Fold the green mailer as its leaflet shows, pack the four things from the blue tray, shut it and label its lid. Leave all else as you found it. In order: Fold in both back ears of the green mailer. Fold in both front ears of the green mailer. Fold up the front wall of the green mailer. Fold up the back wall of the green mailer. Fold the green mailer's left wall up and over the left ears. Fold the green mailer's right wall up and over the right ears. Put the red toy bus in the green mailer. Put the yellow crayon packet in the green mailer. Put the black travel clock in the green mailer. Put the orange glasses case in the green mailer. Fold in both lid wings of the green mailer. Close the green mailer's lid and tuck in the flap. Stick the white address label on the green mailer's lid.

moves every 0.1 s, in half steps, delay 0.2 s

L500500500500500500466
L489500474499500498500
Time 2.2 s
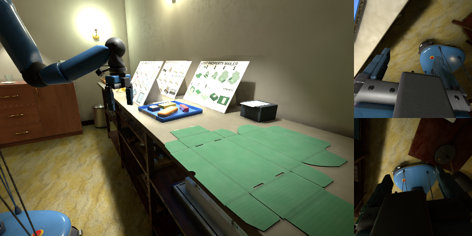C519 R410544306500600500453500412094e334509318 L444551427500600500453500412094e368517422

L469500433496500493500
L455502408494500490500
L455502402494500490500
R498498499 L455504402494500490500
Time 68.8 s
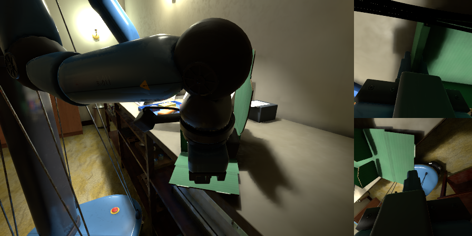C519 R514558316507590542491542410000e440506331 L538567412498600494476494403013e464496440

R502536509
R502534509
R500522506
hold
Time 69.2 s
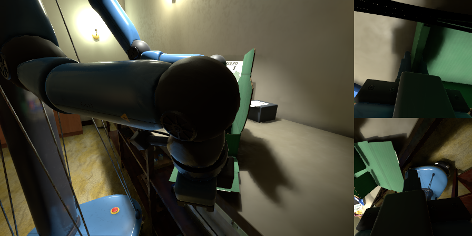C519 R513566314511589545479546414000e440506330 L538567412498600493476492403013e464497441

R500500500
hold
R501500502
R504506514
R507510525
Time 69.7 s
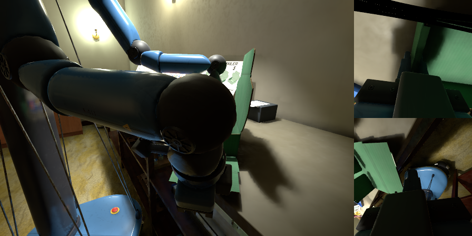C519 R513568314511589544479546414000e440506330 L538567412498600493476492403013e464496441

R507508527
R504504522 L500502500500500500500
R503502513 L499504498509500498500
R502498507 L499504498516500496500
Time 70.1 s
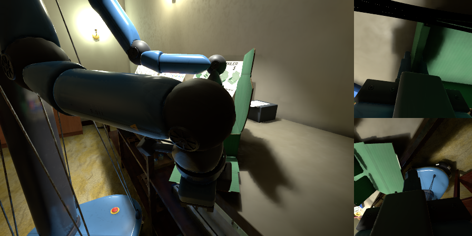C519 R514570318511589544479546414000e439506332 L538567412498600493476492403013e464496441

R502482507504500499500 L499506498
R503466511507500498500
R505458518507500498500
R506456523506500500500 L500504500500500500500
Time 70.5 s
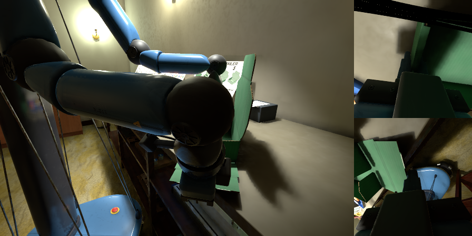C519 R515568320511588545479547414000e439506333 L538567412500600500476500403013e464496439

R506454529
R507454533
R509456540498500501500
R512460547491500502500
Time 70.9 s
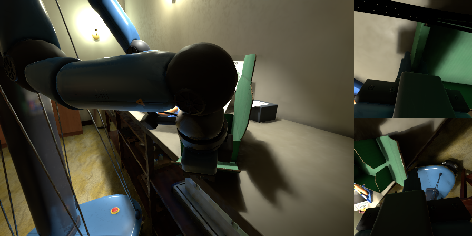C519 R516557326512587548479550416000e438507335 L538567412500600500476500403013e464496439

R512468545480500505500
R511476543471500508500
R509482540466500509500
R510486538464498509500
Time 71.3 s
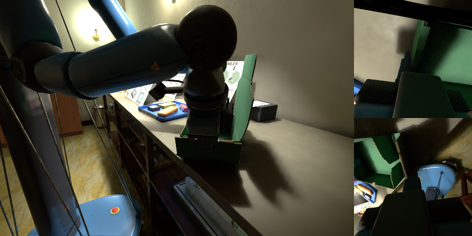C519 R518549334511591541478542412000e438507338 L538567412500600500476500403013e464496439

R511486543464500509500
R513490549467500507500
R509498536480500505500
hold
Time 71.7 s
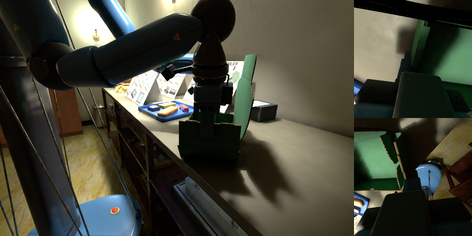C519 R520544343503599512476513404000e443506346 L538567412500600500476500403013e464496439

hold
hold
R502500499500500500500
R502500501
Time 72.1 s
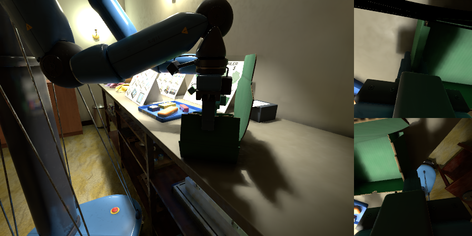C519 R521544347502600506476506403000e443506347 L538567412500600500476500403013e464496439

hold
hold
hold
R500500500
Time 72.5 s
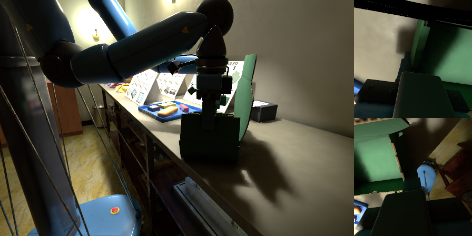C519 R521543347502600506476506403000e443506347 L538567412500600500476500403013e464496439

hold
hold
hold
R502502501500500500540
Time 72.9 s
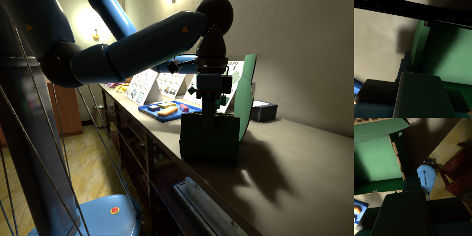C519 R521543347502600506476506403000e443506347 L538567412500600500476500403013e464496439

R502502499500500500540
R502502499500500500540
R500502500500500500540
R502504501500500500540
R502506501500500500537 L499504498
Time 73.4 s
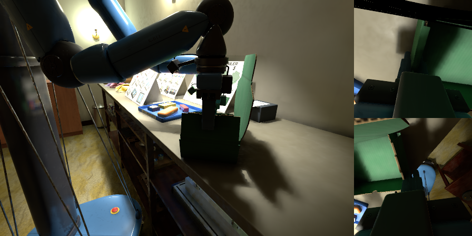C519 R521543346502600506476506403018e444506347 L538567412500600500476500403013e464496439

hold
hold
R501504504
R505518520495500503500
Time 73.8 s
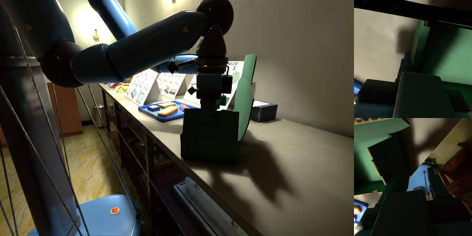C519 R521543347502600506476506403062e443506347 L538567412500600500476500403013e464496439

R508534538489498503500
R510538546489498503500
R510538544
R510534538500500500500
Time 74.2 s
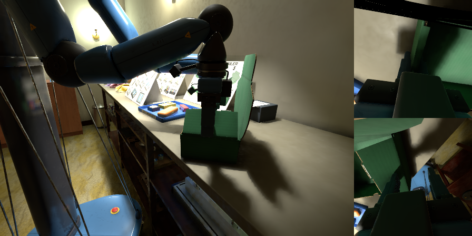C519 R522546351501600502476502403062e444506349 L538567412500600500476500403013e463496439

R508532531
R503536518
R501540504500500500500
R498542491496500501500
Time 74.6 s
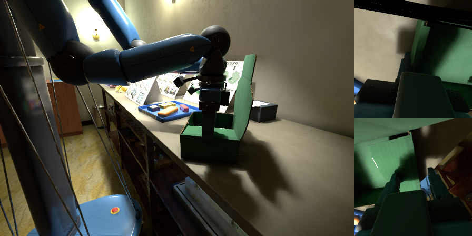C519 R524554359500600500476500403062e445505352 L538567412500600500476500403013e463496439

R497540482491500502500
R496536478480500505500
R494528476471500506500
R496516484480500505500
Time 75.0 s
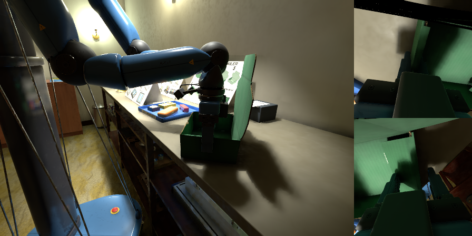C519 R524562358500600497476497403062e445506352 L538567412500600500476500403013e463496439

hold
hold
hold
R501500498498500499460
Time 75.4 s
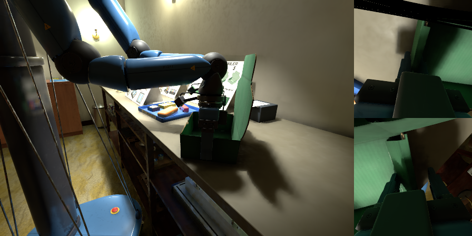C519 R523566355496599484477483404062e446505353 L538567412500600500476500403013e463496439

R502500499498500499460
R502500501500500500460
hold
R501500498500500500460
R500500494498500501460
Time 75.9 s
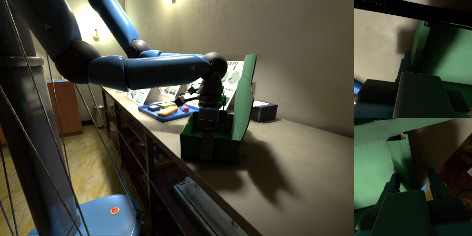C519 R523566355496599483477483404058e446505353 L538567412500600500476500403013e464496439

R498504491498500501490
R497506495495500503490
R498504499493500502491
R500504500491502502490
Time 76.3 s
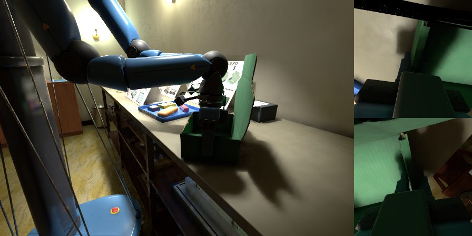C519 R523566355497599486477486404017e446505353 L538567412500600500477500403013e464496439

R502500501496500501477
hold
R500504500502500499500
R501504502516502496500
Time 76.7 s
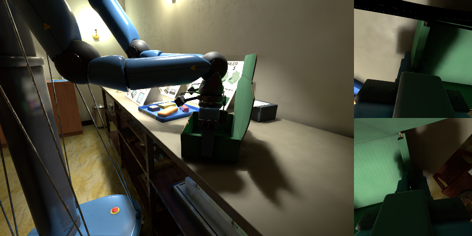C519 R523566355497599485477485404017e446505353 L538567412500600500477500403013e464496439

R501502504520502495500
R499502502511500499500
R501506498496500501500
R500512494482500505500
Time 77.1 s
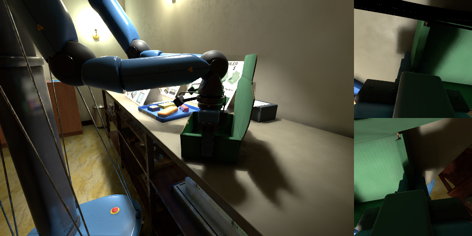C519 R523566356500600498476498403013e444506351 L538567412500600500477500403013e464496439

R498520491473500507500
R497528487471500506500
R497532487473502507500
R497532487478502504500
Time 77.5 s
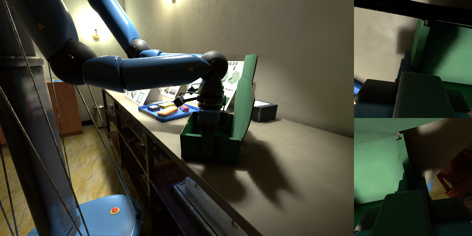C519 R523566355498600492477492403015e446505352 L538567412500600500477500403013e464496438

R497532489
R497532489484502504500
hold
R497532489484502504500
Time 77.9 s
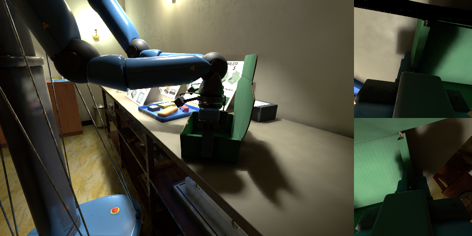C519 R523566355497599485477485404018e447505353 L538567412500600500477500403013e464496438

R498526493493502502500
R500512500509502498500
R501504504513502497500
R499502502504502499500
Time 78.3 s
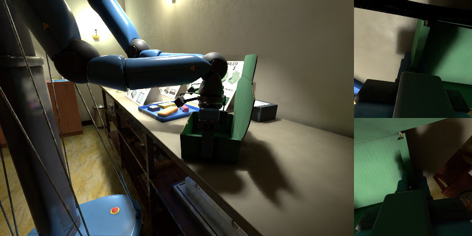C519 R523566355497599486477486404017e447505353 L538567412500600500477500403013e464496438

hold
hold
R502502501500500500500
R502502501502500499500
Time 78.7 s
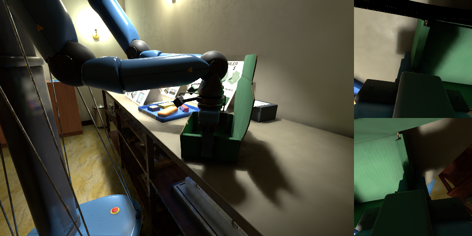C519 R523566356499600496477496403013e444506351 L538567412500600500477500403013e463496439

R501508496491500502500
R498514491478500504500
R497522489471502506500
R497528487471502506500
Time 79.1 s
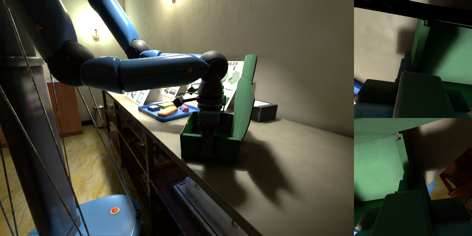C519 R523566356499600495477495403014e445505352 L538567412500600500477500403013e464496439

R497532487476502506500
R497532487480502505500
R496534486480502505500
R496534486480502505500
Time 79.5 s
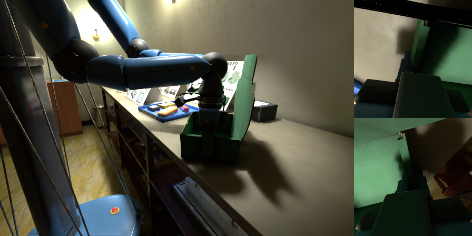C519 R523566355497599486477485404018e447505353 L538567412500600500477500403013e464496438

R496536484480502505500
hold
R496528491491502502500
R499520496502502501500
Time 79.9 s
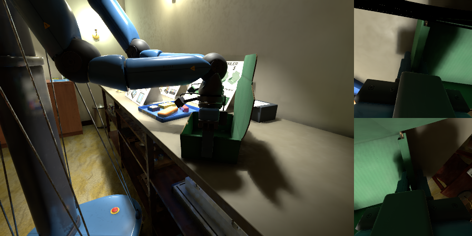C519 R523566355496598483477482404019e447504353 L538567412500600500477500403013e464496438

R500510500511502499500
R501502504511502499500
R499500502504502499500
hold
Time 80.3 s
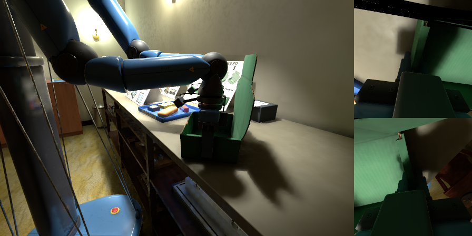C519 R523567355498600491477491403015e445506352 L538567412500600500477500403013e463496439

hold
hold
R502500501500500500500 L502500501
hold
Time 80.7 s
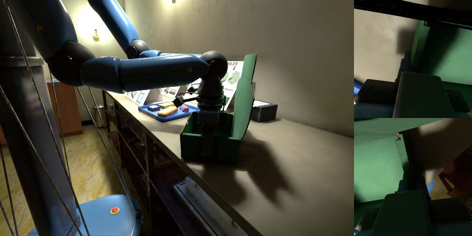C519 R523566356499600496477496403013e444506351 L538567412500600500477500403013e463496439

hold
L500500500
hold
R499502498498500501514 L500500500500500500514
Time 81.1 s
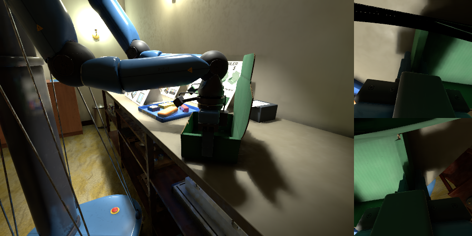C519 R524566356500600497477497403013e444506351 L538567412500600500477500403013e463496439

R499502498498500501511 L500500500500500500511
hold
R500500500
hold
hold
